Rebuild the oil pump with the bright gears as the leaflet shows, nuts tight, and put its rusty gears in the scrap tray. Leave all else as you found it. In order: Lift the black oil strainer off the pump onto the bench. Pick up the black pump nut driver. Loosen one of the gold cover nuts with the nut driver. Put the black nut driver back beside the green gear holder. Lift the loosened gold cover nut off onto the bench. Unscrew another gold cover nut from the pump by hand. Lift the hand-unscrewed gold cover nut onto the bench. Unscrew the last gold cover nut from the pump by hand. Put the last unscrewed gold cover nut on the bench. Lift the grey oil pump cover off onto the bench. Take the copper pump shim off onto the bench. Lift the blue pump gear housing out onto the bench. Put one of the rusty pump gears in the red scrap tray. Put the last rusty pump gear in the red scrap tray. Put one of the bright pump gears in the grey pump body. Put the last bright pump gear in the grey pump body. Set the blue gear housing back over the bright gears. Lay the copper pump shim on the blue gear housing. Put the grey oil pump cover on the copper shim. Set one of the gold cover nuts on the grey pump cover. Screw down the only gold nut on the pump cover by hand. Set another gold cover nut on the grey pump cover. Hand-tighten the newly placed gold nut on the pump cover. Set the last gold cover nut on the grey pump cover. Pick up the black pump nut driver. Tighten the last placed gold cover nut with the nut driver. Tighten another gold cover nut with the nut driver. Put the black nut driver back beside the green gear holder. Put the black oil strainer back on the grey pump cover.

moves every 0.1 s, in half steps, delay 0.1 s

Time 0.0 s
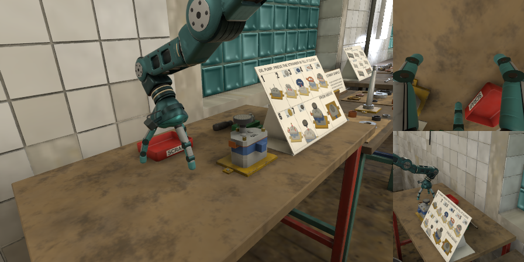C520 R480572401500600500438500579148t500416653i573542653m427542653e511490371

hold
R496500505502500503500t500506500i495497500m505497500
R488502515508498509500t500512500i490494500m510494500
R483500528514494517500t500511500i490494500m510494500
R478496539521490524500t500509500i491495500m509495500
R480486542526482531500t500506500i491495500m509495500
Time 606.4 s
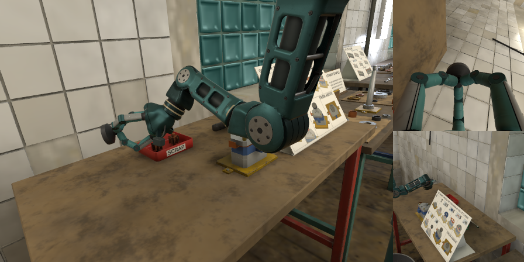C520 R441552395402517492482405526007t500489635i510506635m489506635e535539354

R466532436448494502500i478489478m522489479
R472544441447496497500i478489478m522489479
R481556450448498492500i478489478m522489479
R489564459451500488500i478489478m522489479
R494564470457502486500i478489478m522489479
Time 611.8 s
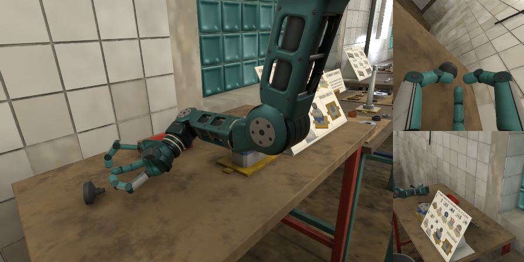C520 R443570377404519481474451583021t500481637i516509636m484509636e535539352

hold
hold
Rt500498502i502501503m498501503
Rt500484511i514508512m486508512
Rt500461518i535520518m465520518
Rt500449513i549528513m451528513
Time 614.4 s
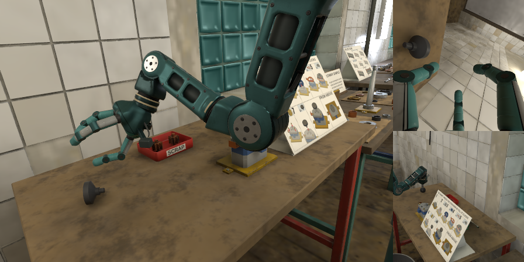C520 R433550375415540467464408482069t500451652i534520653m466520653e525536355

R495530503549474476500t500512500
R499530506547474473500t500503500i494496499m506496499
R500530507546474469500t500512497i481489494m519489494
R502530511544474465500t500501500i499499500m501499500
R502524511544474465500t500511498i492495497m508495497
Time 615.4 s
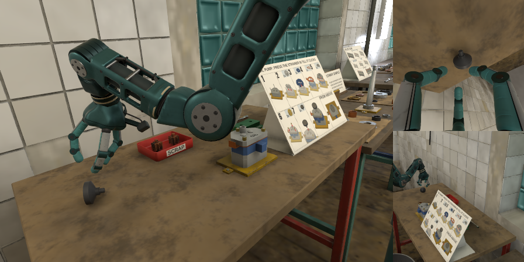C520 R434563379468594489459476412052t500465652i530517652m470517653e502527352

R480500475520478462500
R491508477514484467500
R503516483508490473500
R507522493503496483500
R506520498500498493500
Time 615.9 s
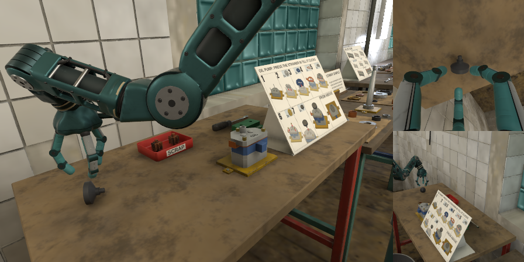C520 R432565374499600500469500405053t500465652i530517653m469518653e491521348

R503514501
R501508502
hold
R500502500
hold
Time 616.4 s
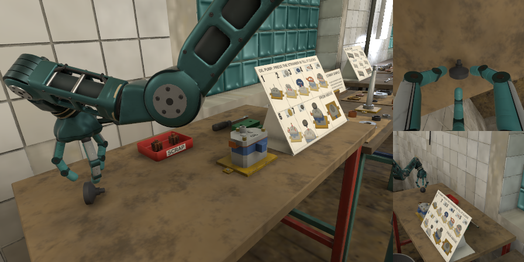C520 R433568374500600500469500405053t500465652i530517653m469518653e491521348

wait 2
R499510498
R496520498
R498532497
R497536499
R500538500
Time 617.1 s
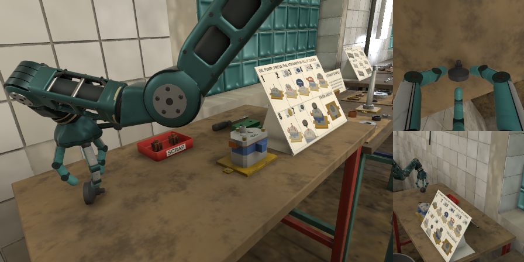C520 R432572374500600500469500405053t500465652i530517653m469518653e492521348

R500532500
R500524500
R500516500
hold
hold
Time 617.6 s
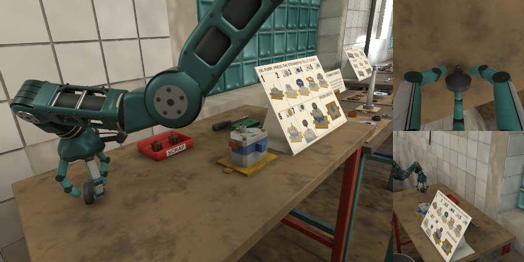C520 R432579374500600500469500405053t500465652i530517653m469518653e492521348

hold
Rt500505500i495497500m505497500
hold
Rt500505500m505497500
Rt500505500i495497500m505497500
Rt500505500i495497500m505497500
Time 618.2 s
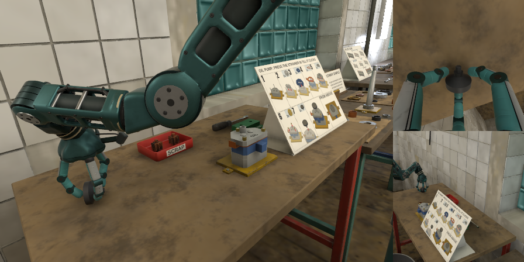C520 R432579374500600500469500405042t500470652i525515653m474515653e492521348

Rt500505500m505497500
Rt500505500i495497500m505497500
Rt500505500i495497500m505497500
Rt500505500i495497500m505497500
Rt500505500i495497500m505497500
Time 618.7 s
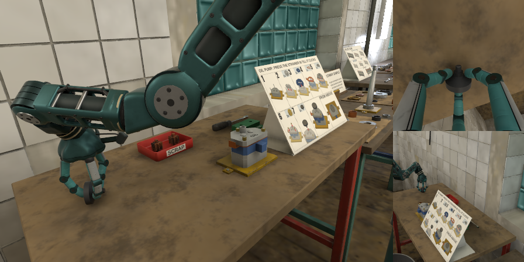C520 R432579374500600500469500405027t500478653i519511653m481511653e492521348

Rt500503499i495497498m505497498
Rt500508496i488493494m512493493
Rt500513493i482490489m519489488
Rt500515492i481489488m521488487
Rt500513493i482490489m520488488
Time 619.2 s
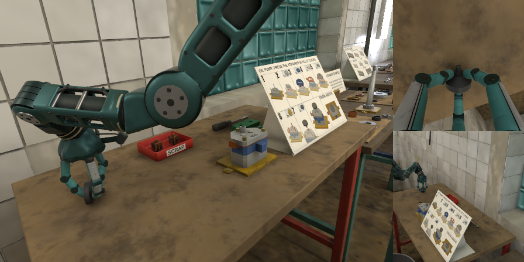C520 R432579374500600500469500405022t500481652i516509652m482510653e492521348

Rt500513494
hold
hold
R504486502500494500500
R509474503500488500500
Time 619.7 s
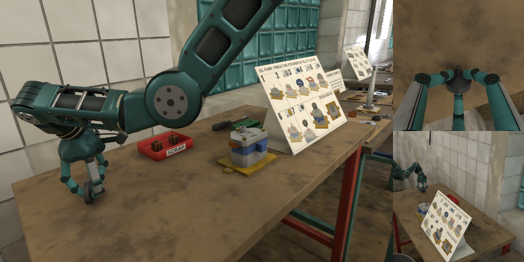C520 R432578374500600500470500404022t500481651i516509652m482510653e492521348

R521474505500476500500
R532484508500462500500
R534492508500450500500
R530496509500444500500
R526498506500440500500
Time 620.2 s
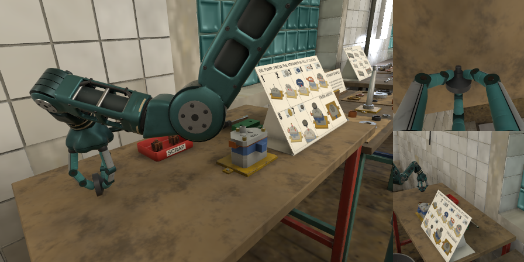C520 R439574376500600500505500400022t500481651i516509652m482510653e503529347

R524500508500438500500
R523502506500438500500i482491490
R523502506501440502500i482491490
R524502508501442502500i482491490
R524502508500444500500i482491490
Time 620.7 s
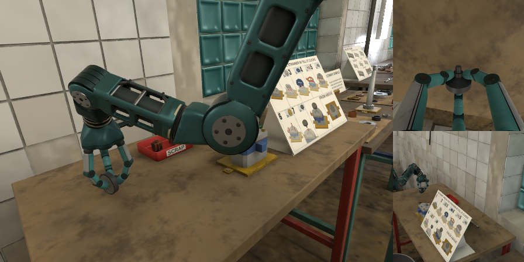C520 R445574377500600500555500417022t500481651i516509652m482510653e516535347

R524502508500450500500t500512494i482492490
R524504508498460501500i482492490
R525508505498468501500i482492490
R523512506500474500500i482492490
R517514503500482500500i482492490
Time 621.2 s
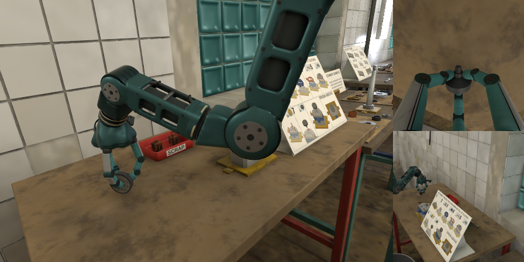C520 R451576379500600500580500440022t500481651i516509652m482510653e525538347

R509514503500490500500i482492490
R503514501i482492490
R500510500i482492490
R500506500i482492490
Ri482492491
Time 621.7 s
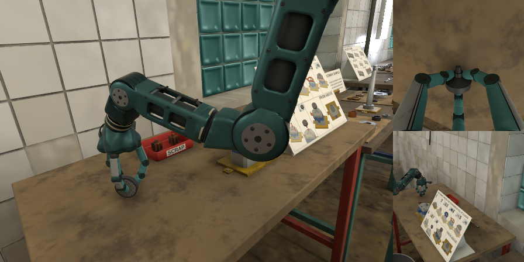C520 R452579379500600500583500444022t500481651i516509652m482510653e527538347

Ri482492491
Ri482492491
Rt500509496i486494493m516491491
Rt500503499i495498498m506497498
Rt500499500i501500500m499500500
Rt500499500
Rt500498500i501501500m499501500
Rt500498500i502501500m499501500
Rt500494500i506504500m495503500
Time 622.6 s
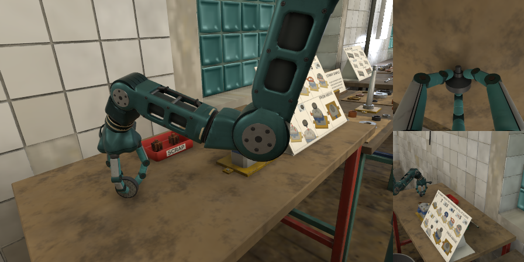C520 R452579379500600500583500444027t500478652i518510652m480512653e527538347

Rt500489500i511506500m490506499
Rm492505499
hold
hold
hold
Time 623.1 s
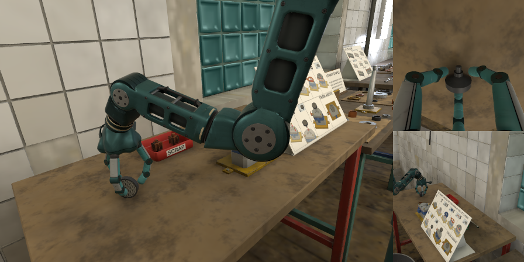C520 R452579379500600500583500444050t500467652i529517652m471517652e527538347

hold
Rt500500501
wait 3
R500486500
R500472500t500497500i502501500m498501500
R498460501t500492500i507504500m493504500
R497460499t500491500i507504500m493504500
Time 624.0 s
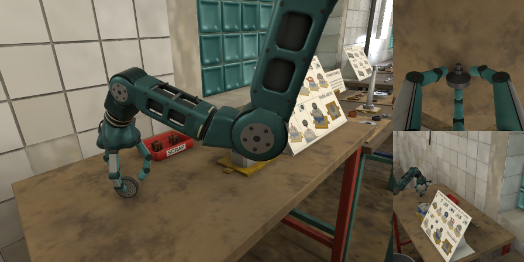C520 R452574379499600500583500444055t500464653i531518653m469518652e526538347

R491460497498506504500
R482462488493512512500
R472472466488520518500
R467484440480526521500
R467498426475534520500
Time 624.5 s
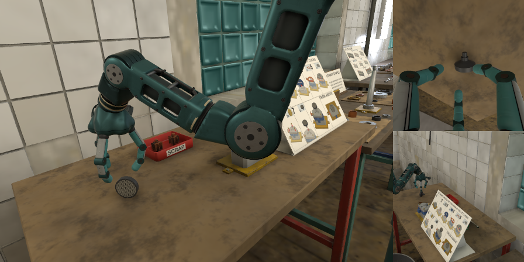C520 R447566373488599493575504434067t500458653i536521653m464521652e524537347

R470508424467540520500
R471512433466544518500
R469510444466546518500
R466504458467548520500
R468500466470548520500
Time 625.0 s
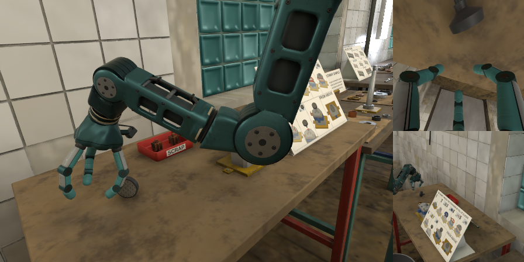C520 R438568356465590475544492411067t500458653i536521653m464521652e526538343

R468496474470548520500
R465494480471550522500
R465492488472550524500
R467490494472548524500
R467486501472548524500
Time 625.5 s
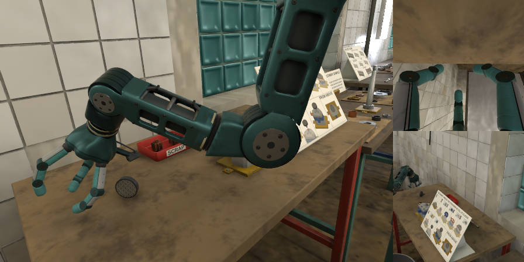C520 R428566352438574475507474404067t500458653i536521653m464521652e528539342

R467484505474548525500
R471482510475548527500
R475482512475548527500
R478480517475548527500
R480480521476548528500
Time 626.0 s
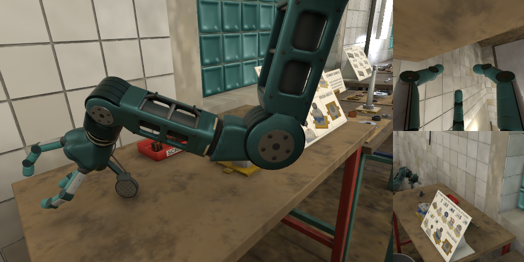C520 R420561355416553492477451416067t500458653i536521653m464521652e529539341

R484480526477546530500
R487478528477546530500
R491476530477546530500
R496478529478546532500
R500478532478546532500
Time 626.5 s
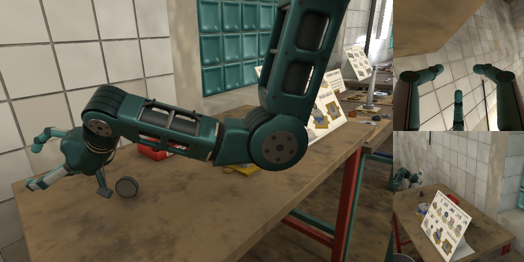C520 R417555363407530521464428441067t500458653i536521653m464521652e529539340

R505480533478544535500
R510478532478544535500
R515482533478544535500
R519482531479544536500
R522484529478542539500
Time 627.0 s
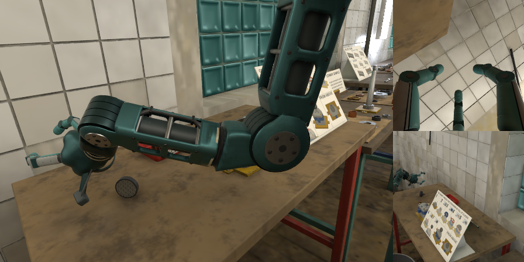C520 R420549372415509552472409470067t500458653i536521653m464521652e529539339

R525488526478542539500
R530490526477540537500
R530492523478540539500
R533496521478540539500
R536500517479540541500
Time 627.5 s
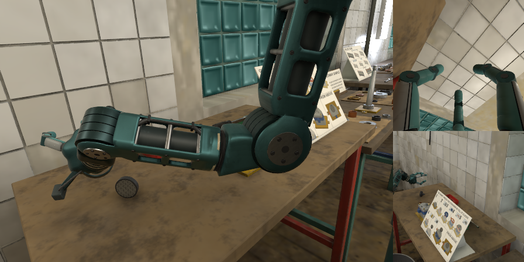C520 R428546379438497579499400495067t500458653i536521653m464521652e529539338

R538502513479538541500
R539508507479536543500
R539510505479536543500
R538516499477536545500
R535520495476536543500
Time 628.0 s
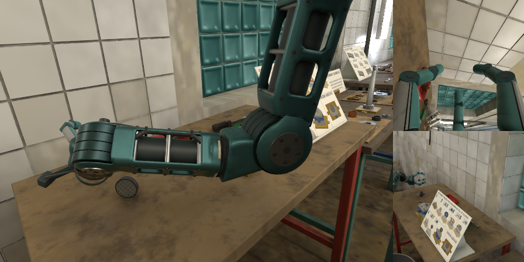C520 R439548381469495595536407507067t500458653i536521653m464521652e529539337

R535526491477534545500
R533532485477532545500
R530540477475532546500
R527546469475530546500
R523554463479528543500
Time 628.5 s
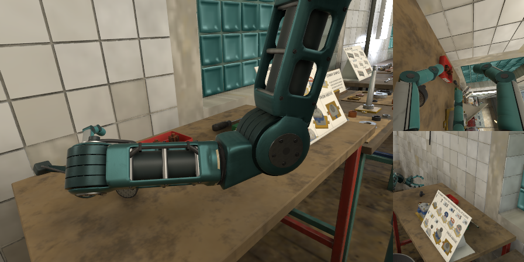C520 R448558376496509600572431509067t500458653i536521653m464521652e527538335

R517558457480524538500
R511556459483520531500
R508552466486514522500
R505548479492508513500
R504542492
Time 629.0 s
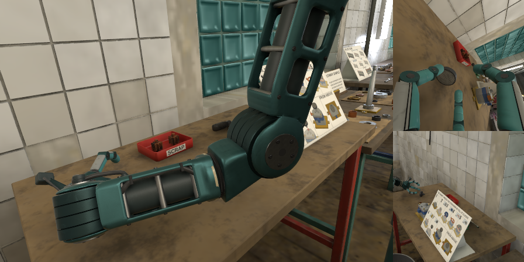C520 R451572367508522597587451504067t500458653i536521653m464521652e523537332

R502534499
R501524502
R498514501
hold
R500502500
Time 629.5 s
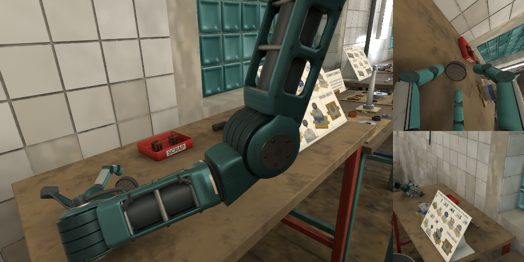C520 R451577367508522597587451504067t500458653i536521653m464521652e522537332

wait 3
R502502506
R502504511
R503504515
R501504516
R502504513
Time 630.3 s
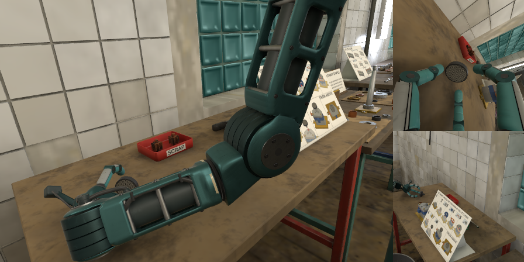C520 R451578370508522597587451504067t500458653i536521653m464521652e523537333

R501502509
R500502507
R500502507
R501502509
R501502512
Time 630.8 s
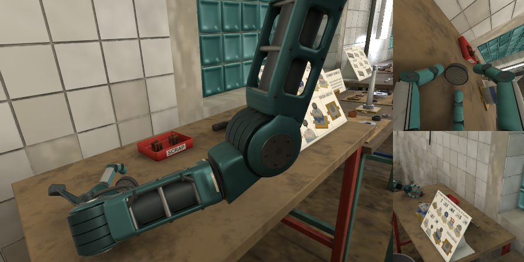C520 R452579372508522597587451504067t500458653i536521653m464521652e523537334

R501502512
R501502512
R501502512
R501502509
R502502506
